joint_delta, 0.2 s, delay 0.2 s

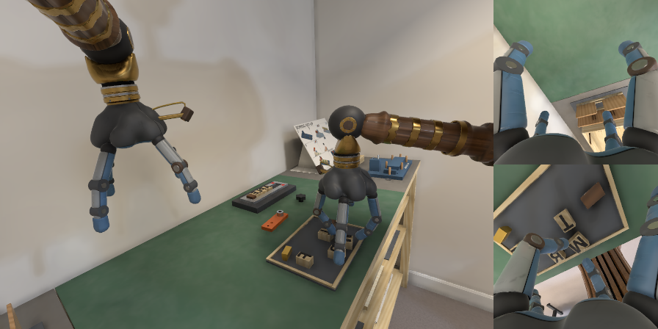R joints 10 -13 -25 115 -6 -102 -170, 423 -119 56, 0 -1 -100, -100 -4 0, 45, tips 0 -32 178, 145 0 158, 1 32 179, -146 0 158. L joints 40 69 -91 84 71 -82 55, 760 194 248, 4 -8 -100, -98 -18 -2, 195, tips 0 110 179, 110 0 179, 0 -110 179, -110 0 179. Torso joints 605. Base. Camera 343 473 401, 51 -83 -25, -86 -50 -10

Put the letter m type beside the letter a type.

R500501503497504503492501t500500500i500500500m500500500r500500500 B500500500
